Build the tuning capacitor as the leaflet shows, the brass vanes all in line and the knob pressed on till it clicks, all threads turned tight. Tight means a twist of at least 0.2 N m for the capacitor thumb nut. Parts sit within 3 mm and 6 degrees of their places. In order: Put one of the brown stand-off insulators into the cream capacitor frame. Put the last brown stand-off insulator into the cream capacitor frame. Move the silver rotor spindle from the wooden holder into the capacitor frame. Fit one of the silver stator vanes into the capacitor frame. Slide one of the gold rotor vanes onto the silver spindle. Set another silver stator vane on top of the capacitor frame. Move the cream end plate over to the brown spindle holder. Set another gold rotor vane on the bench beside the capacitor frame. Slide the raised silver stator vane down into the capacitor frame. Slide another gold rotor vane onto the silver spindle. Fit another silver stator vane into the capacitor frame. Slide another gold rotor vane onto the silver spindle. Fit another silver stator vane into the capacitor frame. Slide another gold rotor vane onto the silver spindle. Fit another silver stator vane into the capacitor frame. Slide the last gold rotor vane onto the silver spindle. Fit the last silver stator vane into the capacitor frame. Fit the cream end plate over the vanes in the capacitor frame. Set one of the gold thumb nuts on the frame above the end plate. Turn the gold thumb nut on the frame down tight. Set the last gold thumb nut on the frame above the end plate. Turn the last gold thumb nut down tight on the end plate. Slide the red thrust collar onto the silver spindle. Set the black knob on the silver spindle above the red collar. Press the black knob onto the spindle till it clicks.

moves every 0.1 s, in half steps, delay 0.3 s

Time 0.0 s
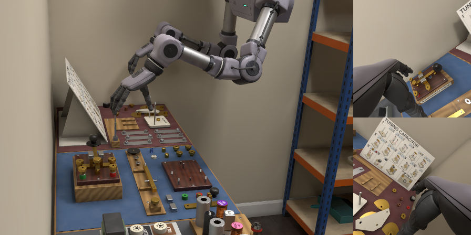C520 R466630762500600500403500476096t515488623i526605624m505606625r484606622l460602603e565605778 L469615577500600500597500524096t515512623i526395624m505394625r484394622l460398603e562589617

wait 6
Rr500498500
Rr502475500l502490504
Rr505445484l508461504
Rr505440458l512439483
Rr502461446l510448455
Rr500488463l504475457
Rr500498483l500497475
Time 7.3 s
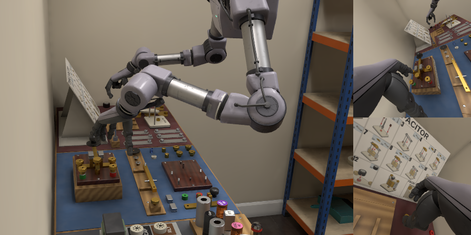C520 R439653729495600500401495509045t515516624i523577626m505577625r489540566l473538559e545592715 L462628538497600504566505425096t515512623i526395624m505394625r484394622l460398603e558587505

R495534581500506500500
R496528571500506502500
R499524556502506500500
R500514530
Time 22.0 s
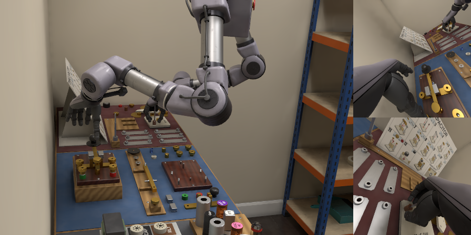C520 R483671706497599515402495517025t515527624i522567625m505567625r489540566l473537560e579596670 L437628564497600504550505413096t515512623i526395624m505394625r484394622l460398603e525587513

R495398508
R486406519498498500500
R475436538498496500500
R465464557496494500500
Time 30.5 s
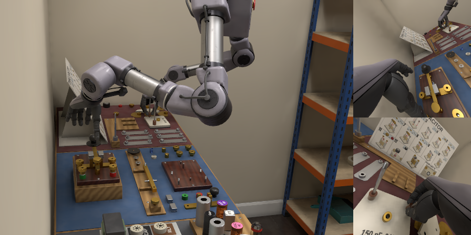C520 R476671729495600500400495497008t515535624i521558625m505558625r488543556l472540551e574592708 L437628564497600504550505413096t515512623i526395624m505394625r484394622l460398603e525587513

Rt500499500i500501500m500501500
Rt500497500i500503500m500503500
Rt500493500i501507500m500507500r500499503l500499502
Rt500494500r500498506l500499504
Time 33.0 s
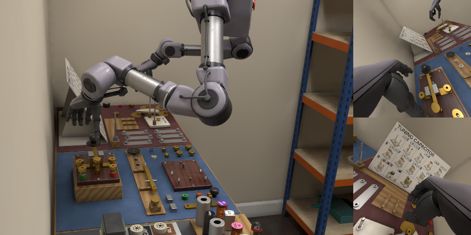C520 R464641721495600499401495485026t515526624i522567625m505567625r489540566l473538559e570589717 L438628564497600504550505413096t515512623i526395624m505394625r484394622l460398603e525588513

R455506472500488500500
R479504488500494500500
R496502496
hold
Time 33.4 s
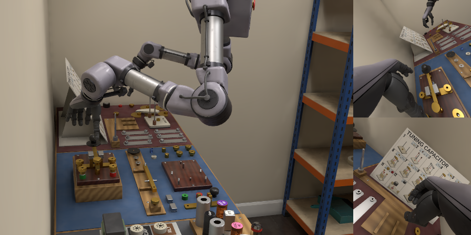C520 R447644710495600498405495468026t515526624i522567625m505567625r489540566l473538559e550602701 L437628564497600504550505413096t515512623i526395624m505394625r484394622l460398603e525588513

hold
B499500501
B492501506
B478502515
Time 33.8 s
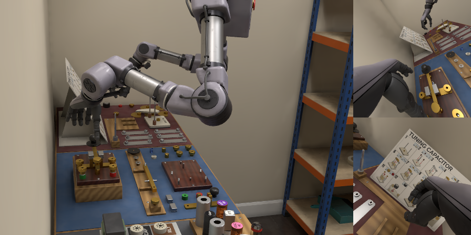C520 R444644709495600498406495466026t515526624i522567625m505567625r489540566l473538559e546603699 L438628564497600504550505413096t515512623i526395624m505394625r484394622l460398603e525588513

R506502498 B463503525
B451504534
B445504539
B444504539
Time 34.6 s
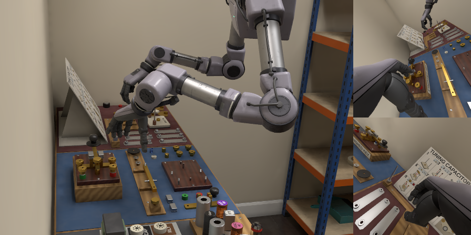C520 R460644689496600498411495454026t515526624i522567625m505567625r489540566l473538559e562603693 L473628545497600504561505421096t515512623i526395624m505394625r484394622l460398603e566587506

hold
hold
hold
hold
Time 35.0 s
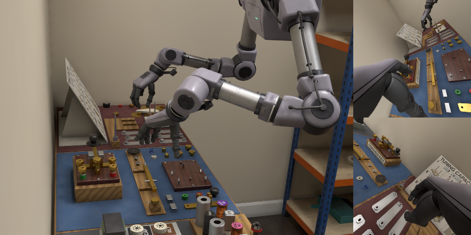C520 R471645679496600497415495447026t515526624i522567625m505567625r489540566l473538559e572603690 L495629536496600504567505426096t515512623i526395624m505394625r484394622l460398603e590587504

hold
hold
hold
hold
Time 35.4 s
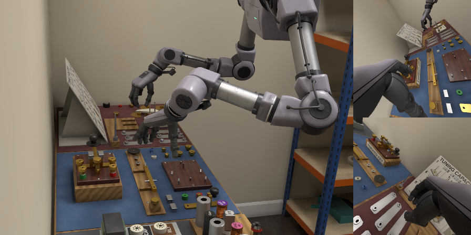C520 R470644679496600497415495447026t515526624i522567625m505567625r489540566l473538559e572603690 L494628536497600504567505426096t515512623i526395624m505394625r484394622l460398603e590587505

R485498483500494500500
R467494467500488500500
R452492454500486500500
R446492448500482500500
R443492446500480500500
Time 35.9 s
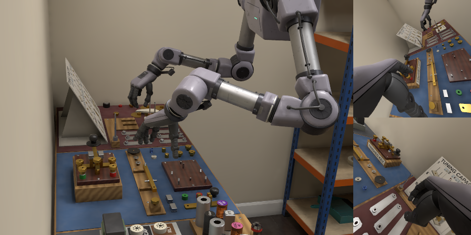C520 R468644677496600497417495445026t515526624i522567625m505567625r489540566l473538559e570603689 L494629536497600504567505426096t515512623i526395624m505394625r484394622l460398603e590588505

R443492445500482500500
R445492444500482500500
R445492446500482500500
R452492454500484500500
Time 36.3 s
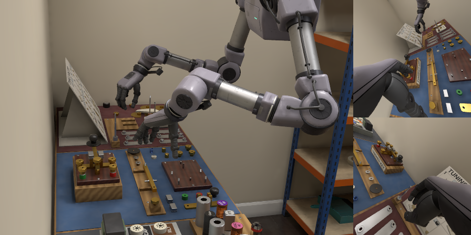C520 R456642665496600496425495434026t515526624i522567625m505567625r489540566l473538559e556604678 L494628536496600504567505426096t515512623i526395624m505394625r484394622l460398603e590588505

R465494465500488500500
R482496481500492502500
R494498495
R500500500500500500500
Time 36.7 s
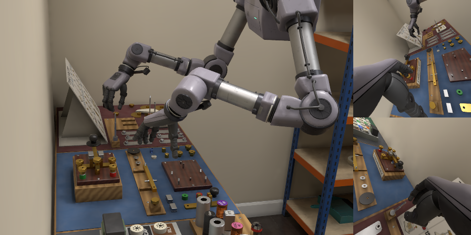C520 R445641654497600496434495425026t515526624i522567625m505567625r489540566l473538559e541600668 L494628536496600504567505426096t515512623i526395624m505394625r484394622l460398603e590588505

hold
hold
hold
hold
hold
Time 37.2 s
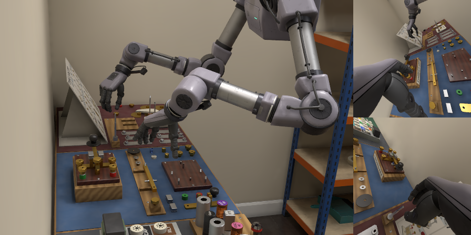C520 R444641653497600496436495423026t515526624i522567625m505567625r489540566l473538559e538599666 L494628536497600504567505426096t515512623i526395624m505394625r484394622l460398603e590587505

R498500502
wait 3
R507522493t500502500i500499500m500498500
R515544489t500505500i500496500m500495500
R517558489m500495500
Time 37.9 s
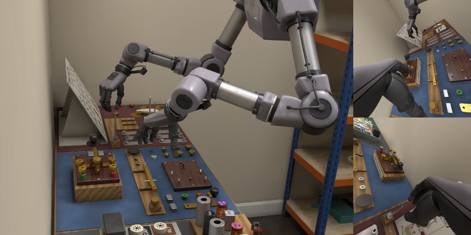C520 R443641653497600496436495423026t515526624i522567625m505567625r489540566l473538559e538599666 L494628536497600504567505426096t515512623i526395624m505394625r484394622l460398603e590587505

R511560493t500505500i500496500m500495500
R504552498t500504500i500496500m500495500
R500542500t500504500i500496500m500495500
R500524500t500504500i500495500m500495500
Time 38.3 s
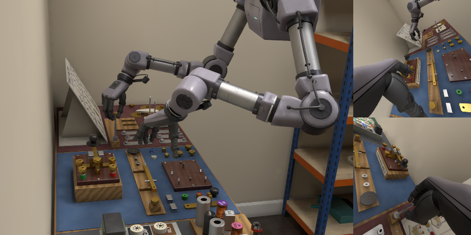C520 R446650651497600496436495423018t515530624i522564625m505562625r489540566l473538559e540600665 L494628536497600504567505426096t515512623i526395624m505394625r484394622l460398603e590588505

Rt500504500i500495500m500494500
Rt500504500i500495500m500494500
Rt500505500i500495500m500495500
Rt500503500i500495500
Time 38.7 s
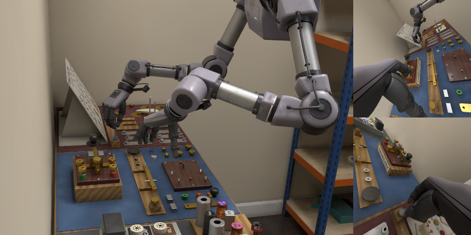C520 R446658651497600496436495423008t515535624i522559625m505556626r489540566l473538559e540600665 L494628536497600504567505426096t515512623i526395624m505394625r484394622l460398603e590588505

Rt500501500m500498499
Rt501507498i500498499m500496498
Rt501513496i500496498m500494497r500500497l500500498
R500496500t501512496i500497498
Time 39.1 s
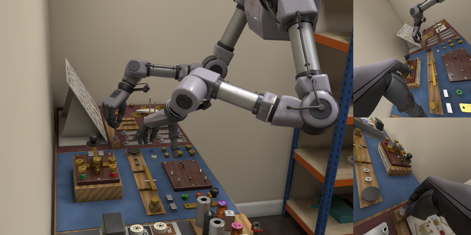C520 R446658651497600496436495423001t515537625i521554626m505552626r489540566l473538559e540600665 L494628536497600504567505426096t515512623i526395624m505394625r484394622l460398603e590587505

R500474500t501512496i500495498m500493497r500500497l500500497
R500450506t501510496i499493497m500494497r500500497
R504432526m500496498l500500498
R508426549t501510497i499491497r500500497l500500498
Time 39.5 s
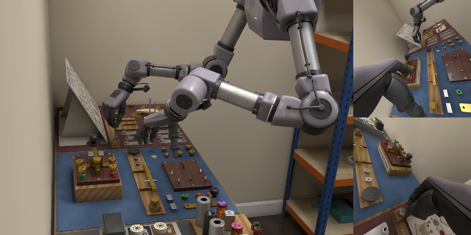C520 R447657651497600496436495423000t515540624i521555626m505550625r489540563l473538557e540600665 L494628536497600504567505426096t515512623i526395624m505394625r484394622l460398603e590588505

R514442575t501512496r500501497l500500498
R520464591t501514495i499491496m500496498l500501498
R520476595i499492497m500495497r500501498l500501498
R522478597r500501498l500501498
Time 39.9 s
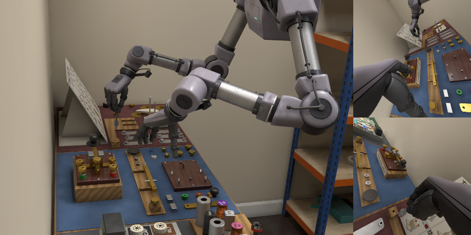C520 R448642658496600496436494423000t515540624i521554625m505548624r489540560l473538555e542601669 L494628536497600504567505426096t515512623i526395624m505394625r484394622l460398603e590587504

R526482596l500501498
R530488590
R535498583r500501499l500501499
R540506577
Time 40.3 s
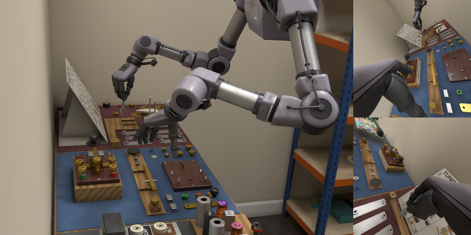C520 R453637679496600496436495423000t514542624i521554625m505548624r488541557l473539552e547599691 L494628536497600504567505426096t515512623i526395624m505394625r484394622l460398603e590587504

R548514568
R551518562
R551524554
R550526548
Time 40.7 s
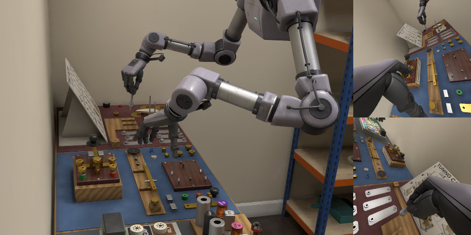C520 R461637697497600496436495423000t514542623i521553625m505548624r488542556l472540551e555592711 L494628536497600504567505426096t515512623i526395624m505394625r484394622l460398603e590587504

R550528542
R549530538
R551532538
R551530538
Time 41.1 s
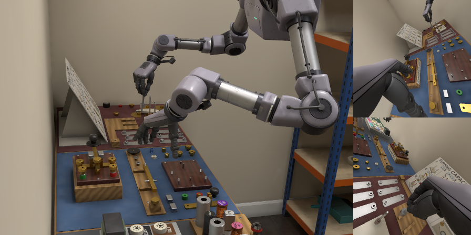C520 R472642709497600496436495423000t514542623i521553625m505548624r488542556l472540551e566584724 L494628536497600504567505426096t515512623i526395624m505394625r484394622l460398603e590587504

R541524531
R530518524
R519512514
R509506507
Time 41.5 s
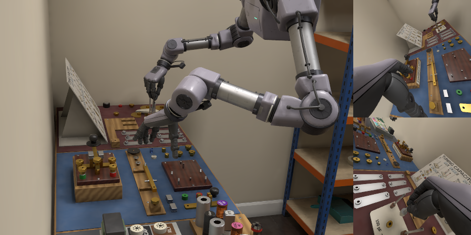C520 R482648716497600496436495423000t514542623i521553625m505548624r488542556l472540551e574577732 L494628536497600504567505426096t515512623i526395624m505394625r484394622l460398603e590587504

R504502502
hold
hold
hold
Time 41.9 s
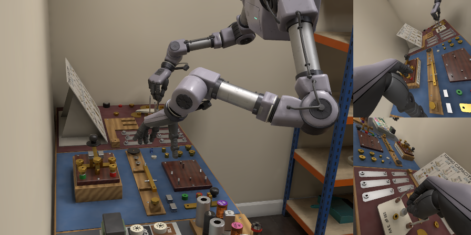C520 R487651720497600496436495423000t514542623i521553625m505548624r488542556l472540551e577574734 L494628536497600504567505426096t515512623i526395624m505394625r484394622l460398603e590587505

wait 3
R500508502499500490500
R498516502498500480500
R498518500499500486500
R500516500
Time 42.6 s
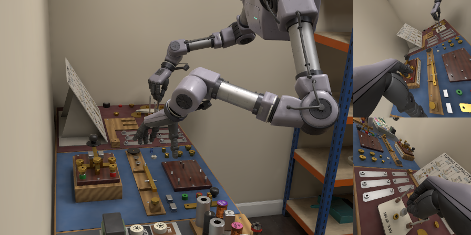C520 R487651720497600496436495423000t514542623i521553625m505548624r488542556l472540551e577574734 L494628536497600504567505426096t515512623i526395624m505394625r484394622l460398603e590587505

R502510502
hold
hold
R502504498
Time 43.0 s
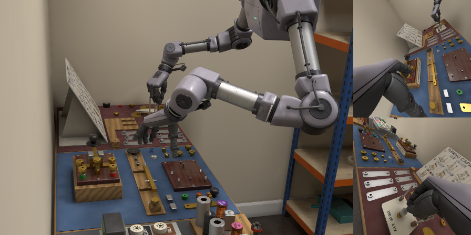C520 R487654720506600495436500423000t514543623i521553625m505547624r488542556l472540551e573579730 L494628536497600504567505426096t515512623i526395624m505394625r484394622l460398603e590587505

hold
R500502500
hold
R500502498
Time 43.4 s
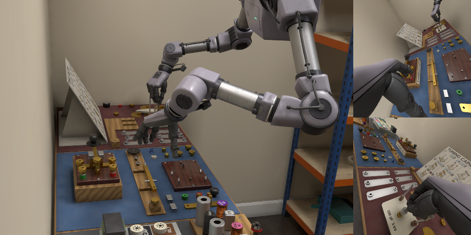C520 R487655720506600495436500423000t515544623i521553625m505546623r488542556l472540551e573579730 L494628536497600504567505426096t515512623i526395624m505394625r484394622l460398603e590588505

R502502498
hold
R504502502
hold
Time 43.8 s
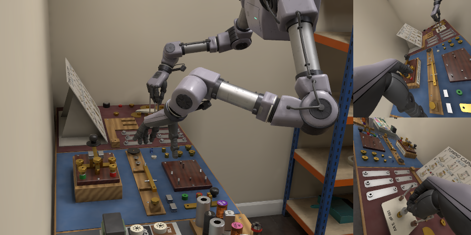C520 R487654720506600495436500423000t516544623i521553625m505546623r488542556l472540551e573579730 L494628536497600504567505426096t515512623i526395624m505394625r484394622l460398603e590588505

R500502502
R498502502
hold
hold
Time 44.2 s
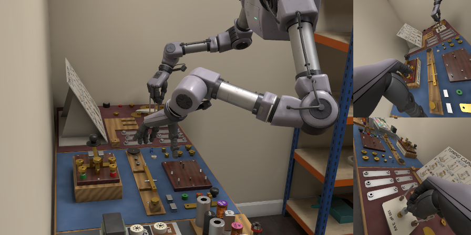C520 R488655720506600495436500423000t516544623i521553625m505546623r488542556l472540551e573579730 L494628536497600504567505426096t515512623i526395624m505394625r484394622l460398603e590587505

R500504498
hold
hold
hold
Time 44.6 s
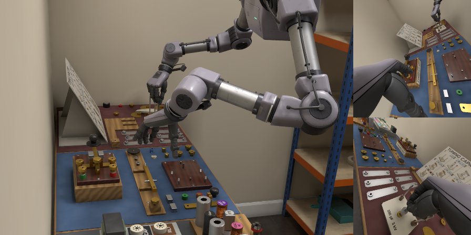C520 R487655720506600495436500423000t516544623i521553625m505546623r488542556l472540551e573579730 L494628536497600504567505426096t515512623i526395624m505394625r484394622l460398603e590587505

R502494500
R502488498
R500490500
R500494500
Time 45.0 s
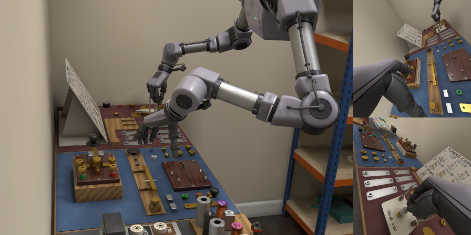C520 R487655720506600495436500423000t516544623i521553625m505546623r488542556l472540551e572579730 L494628536497600504567505426096t515512623i526395624m505394625r484394622l460398603e590587505

hold
hold
hold
R500502502501500494500
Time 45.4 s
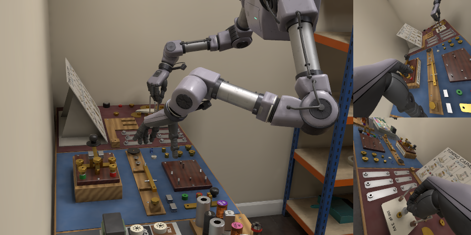C520 R487653720506600495436500423000t516544623i521553625m505546623r488542556l472540551e573577731 L494628536497600504567505426096t515512623i526395624m505394625r484394622l460398603e590587505

R502504502503500488500
R500508500503500492500
R500512500
R500510500
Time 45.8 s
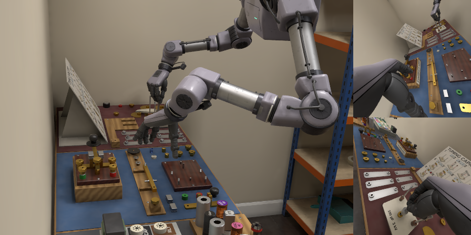C520 R488653720508600496436502423000t516544623i521553625m505546623r488542556l472540551e573578731 L494628536497600504567505426096t515512623i526395624m505394625r484394622l460398603e590587505

hold
hold
hold
R500506500
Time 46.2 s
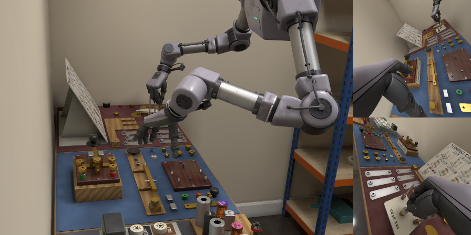C520 R488655720511599497436505423000t516544623i521553625m505546623r488542556l472540551e571580728 L494628536497600504567505426096t515512623i526395624m505394625r484394622l460398603e590587505

R500512500
R500514500
R500514500
hold
hold
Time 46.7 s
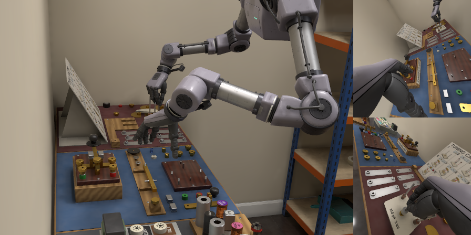C520 R488656720511599497436505423000t516544623i521553625m505546623r488542556l472540551e571581727 L494628536497600504567505426096t515512623i526395624m505394625r484394622l460398603e590587505

hold
R500500500t501508497i500495498m500498499r500500501
Rt500500499i500501499m500506501r500499504l500499503
Rt499490501i501508500m500514502r500500507l500499504
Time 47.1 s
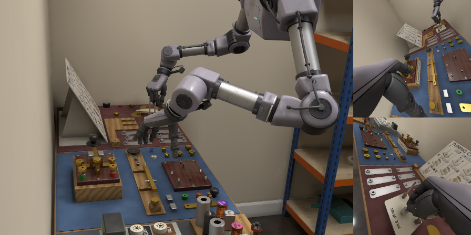C520 R488658720511599497436505423000t516544623i521553625m505546623r488542556l472540551e570582726 L494628536497600504567505426096t515512623i526395624m505394625r484394622l460398603e590587505

Rt499487501i501509500m500516502r500498509l501497506
Rt499488502i501508501m500515503l501498506
Ri501507501m500513503l500499504
Rm500511503
R500500496m500509502
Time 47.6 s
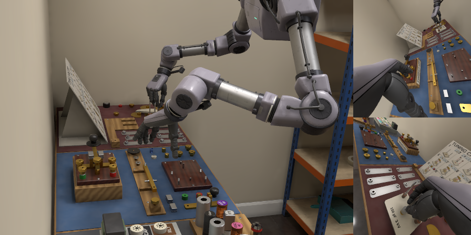C520 R488658721511599497436505423004t515537623i522559625m505554623r488542563l473539555e570582726 L494628536497600504567505426096t515512623i526395624m505394625r484394622l460398603e590587505

Ri500499500m500499500
Ri500498500m500495499
hold
Ri500498500
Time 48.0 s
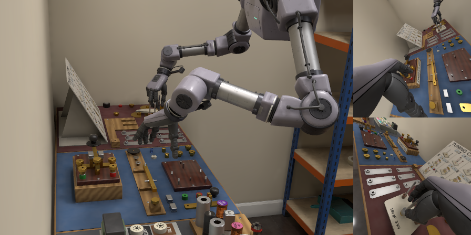C520 R488658720511599497436505423021t515531624i522566626m505568626r489540566l473537559e570582726 L494628536497600504567505426096t515512623i526395624m505394625r484394622l460398603e590587505

hold
hold
R500498500
hold
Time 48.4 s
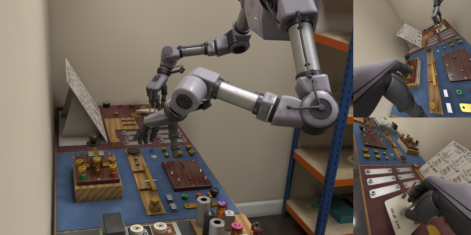C520 R488658720511599497436505423017t515531624i522564626m505563625r489540566l473538559e570582726 L494628536497600504567505426096t515512623i526395624m505394625r484394622l460398603e590587505

hold
R500484500t500496500i500504500m500503500
R500458500t500493500i501507500m500507500
R502432502500502500500t500490500i501510500m500510500
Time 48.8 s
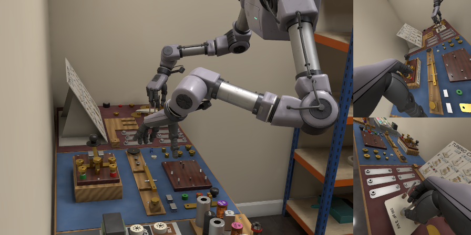C520 R488658720511599497436505423017t515531624i522563626m505563625r489540566l473538559e570582727 L494628536497600504567505426096t515512623i526395624m505394625r484394622l460398603e590587505

R502412502500506500500t500489500i501511500m500510500
R513432493500520502500i501507500m500507500
R526474480500542504500t500496500
R538516469499556506500
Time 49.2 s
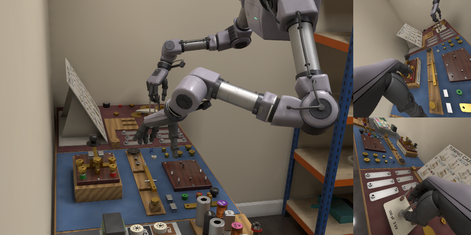C520 R488649720511599497435505424029t515525625i522569626m505569625r489540566l473538559e573576733 L494628536497600504567505426096t515512623i526395624m505394625r484394622l460398603e590587505

R539542465499560508500
R537550467501560508500
R539552467503560508500
R540554469505560508500
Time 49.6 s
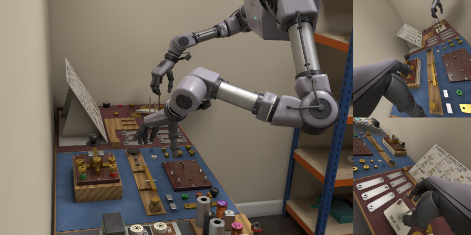C520 R493642717508600496417504444044t515517625i523576626m505576625r489540566l473538559e583561742 L494628536497600504567505426096t515512623i526395624m505394625r484394622l460398603e590587505

R536556471504560506500
R536558471506562505500
R538558469506562503500
R536550469506556503500
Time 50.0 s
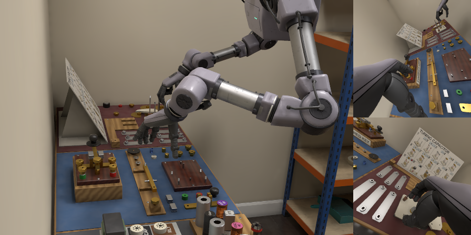C520 R501653710500600495401499486044t515517625i523576626m505576625r489540566l473538559e602579722 L494628536497600504567505426096t515512623i526395624m505394625r484394622l460398603e590587505

R526540476506544501500
R515526485504528500500
R505512494502512500500
hold
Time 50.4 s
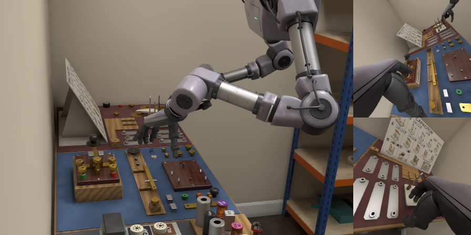C520 R509664703495600500405496530044t515517625i523576626m505576625r489540566l473538559e611592692 L494628536497600504567505426096t515512623i526395624m505394625r484394622l460398603e590588505

hold
hold
R500504500t500502500i500499500m500499500
R497520490t500505500i500495500m500496500
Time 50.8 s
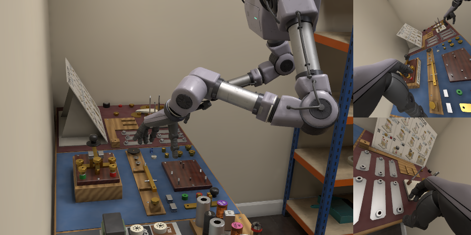C520 R510667701495600502409495542044t515517625i523576626m505576625r489540566l473538559e611594684 L494628536497600504567505426096t515512623i526395624m505394625r484394622l460398603e590588505

R495538482500502500500t500509500i499492500m500492500
R495546482t500511500i499490500m500490500
R497542490t500511500i499489500m500489500
R500524498t500511500i499489500m500489500
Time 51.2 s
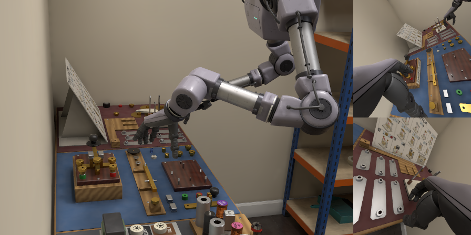C520 R510668701495600502409495542042t515518625i523576626m505576625r489540566l473538559e611595683 L494628536497600504567505426096t515512623i526395624m505394625r484394622l460398603e590587505

Rt500504500i499494500m500494500
R502506500t500505499i500495499m500494499
Rt501506498i500496499m500497499
Rt502517495i499491497m500493497r500500498l500500499
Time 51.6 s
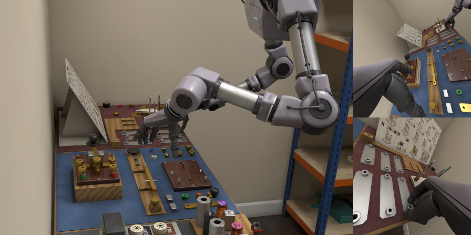C520 R509677698495600502410495543017t515530625i522562626m505563626r489540566l473538559e607597679 L494628536497600504567505426096t515512623i526395624m505394625r484394622l460398603e590587505

Rt503526490i499486495m500490495r500500497l500500497
Rt503528488i499485494m500489494
Rt503527489m500490495r500500497
Rt503524490i499487495m500491496r500500497l500500498
